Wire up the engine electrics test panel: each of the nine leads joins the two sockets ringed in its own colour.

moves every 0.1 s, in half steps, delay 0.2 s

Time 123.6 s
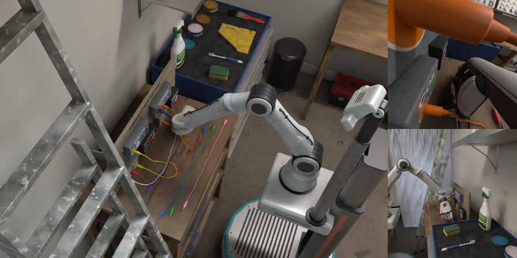C551 R503931603472593523554496584026t523534653i523600657m509562606r486557594l470556584e581806535

Ri501495500
Rt500503501i501494500
Rt500501501
Ri501495500
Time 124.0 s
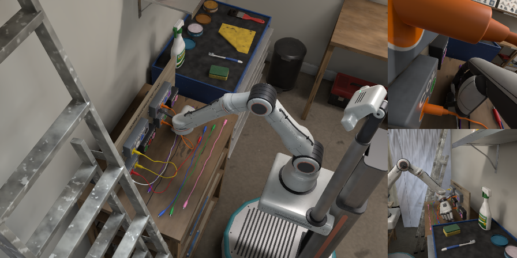C551 R503932603471593523554496584018t525539653i524594657m509562606r486557594l470556584e581806535

Rt499502501i500495500
Rt499503501i500495500
Ri500495500
Rt499504501i500498500
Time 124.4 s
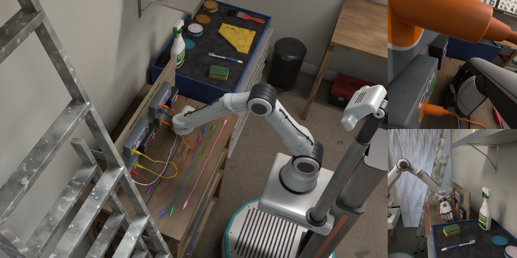C551 R503932603471593523554496584014t525540654i525588657m509562606r486557594l470556584e581806535

Rt500503500i501496498m500500499r500500499
Rt500508498i502492496m500500496r500500496l501500497
Rt500512497i502487494m500499495
Rt500511497m500500495r500500496l501501496
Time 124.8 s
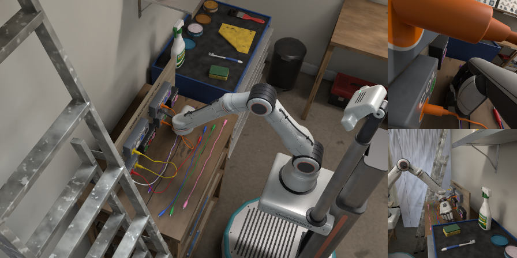C551 R503932603471593523554496584009t525543653i526584656m509562604r486557593l470556584e580806535

Rt500508499i501493498m500500495r500500496l501501496
Rt500507499i501494498m500500495r500500496
Rt500507499i501493498m500500496r500501496l500501497
Rt500508498i501492497m500500496r500501496l500501497
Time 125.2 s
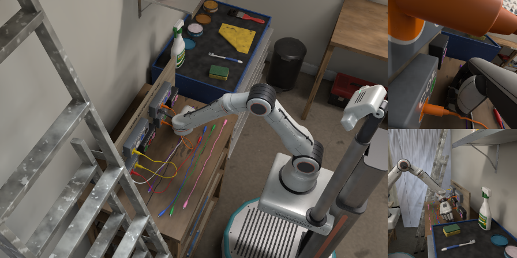C551 R503932603472593523554496584000t526550652i527578654m509562597r486557587l470557578e580806535

Rt500508498i502491497m500500496r500501496l500501497
Rt500509498m500500496r500501496l500501497
Ri502490496m500501497r499501497l500501497
hold
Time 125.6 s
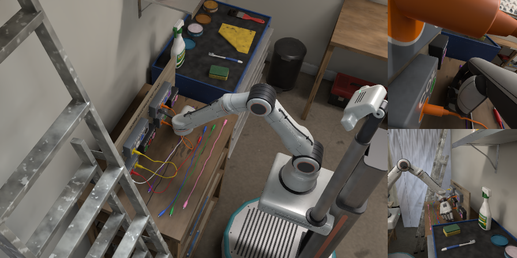C551 R503932603472593523554495584000t526551652i527577655m509561592r486558583l470558575e580806535

Rt500510497m500502498r499502498
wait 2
Rt500509497i501491496m500500501r500501500
Rt500503499i500499498m500499507r500498503l501498505
Rt499497501i498508501m499498512r500498509l502496507
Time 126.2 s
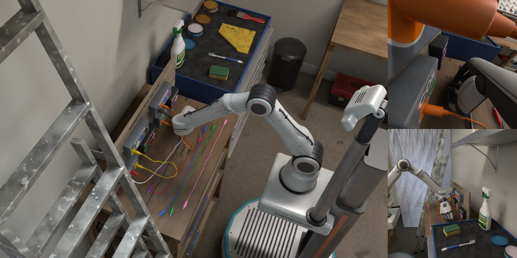C551 R503932603472593523554495584000t525551653i527577655m509564589r485560580l469559573e580806535

Rt499494502i498511502m499500509r500498507l501498506
Ri498511502m500500504l500499503
Rt499492503i499508501m500500503r500500503l500500502
Rt498492503m500500503l500500502
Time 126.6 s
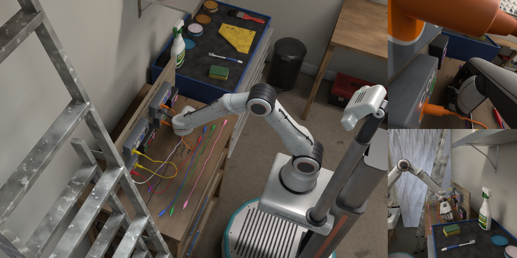C551 R503932603472593523554495584002t525550652i525584656m509562600r486558588l470556579e580806535

Rt498492504i499504501m500500503r500500503l501500502
R505504496t497492504m500500503r500500503l501500502
R508504493496502501500r500500503l501500503
R512504490494504502500t498493504i500500501m500500502r500500503
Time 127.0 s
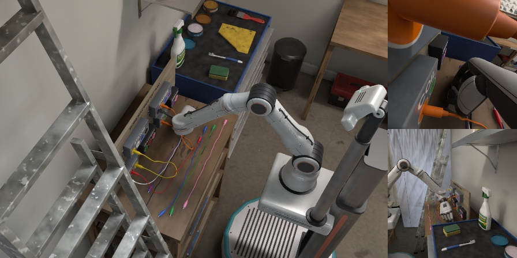C551 R503932603472593523554496584009t525547653i524591657m509562604r486557591l470556582e580806535

R514508490495506504500t499501501i500498499r500500501
R512510490t500508498i501493497m500500496r500500497l500500497
R508510493498502501500t500513495i502490495r500500496l501500496
Rt500512496i502490496m500500495r500500496
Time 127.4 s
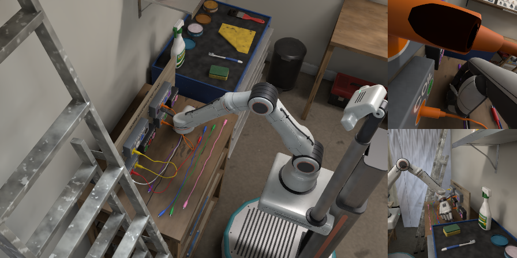C551 R504932602470593521557500582009t526545655i525590656m509562605r486557593l470556584e582805535

Rm500500495r500500496l501501496
R504502501r500500496
Rt499505499i500495499m500500496r500501496l501501497
Rt499506499i500494499m500500496r500501496l500501497
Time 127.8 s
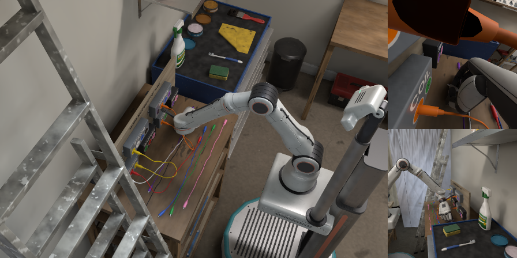C551 R505933601470593520557500582000t527555651i526583653m509562598r486557588l470557579e582805535

Ri501493499m500500496r500501496l500501497
Rt500507498i501493498m500500496r499501496l500501497
Rt500508498i501492498m500501496r499501497l500501497
Rr499501497
